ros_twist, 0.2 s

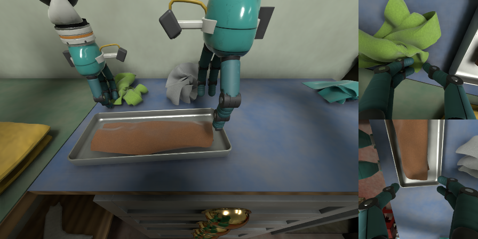R 382 -60 911, 0 0 -100, 100 4 0, 79, tips 0 -49 146, 12 48 147, -12 47 147. L 500 202 840, 6 -1 -100, -98 -20 -5, 17, tips 0 18 145, 12 -17 146, -12 -15 146. Base. Head 0 43. Camera 191 0 1048, 73 0 -68, 0 -100 0

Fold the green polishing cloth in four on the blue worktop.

right_twist: {linear: {x: 0.000, y: 0.000, z: 0.000}, angular: {x: 0.00, y: 0.00, z: 0.00}}
right_gripper: {position: 0.079}
right_thumb: {thumb_x: 0.000, thumb_y: 0.000, thumb_z: 0.000}
right_index: {index_x: 0.000, index_y: 0.000, index_z: 0.000}
right_middle: {middle_x: 0.000, middle_y: 0.000, middle_z: 0.000}
left_twist: {linear: {x: 0.000, y: 0.000, z: 0.000}, angular: {x: 0.00, y: 0.00, z: 0.00}}
left_gripper: {position: 0.000}
left_thumb: {thumb_x: 0.000, thumb_y: -0.056, thumb_z: -0.026}
left_index: {index_x: 0.000, index_y: 0.045, index_z: -0.018}
left_middle: {middle_x: 0.000, middle_y: 0.048, middle_z: -0.018}
cmd_vel: {linear: {x: 0.000, y: 0.000}, angular: {z: 0.00}}
head: {pan: 0.00, tilt: 0.00}
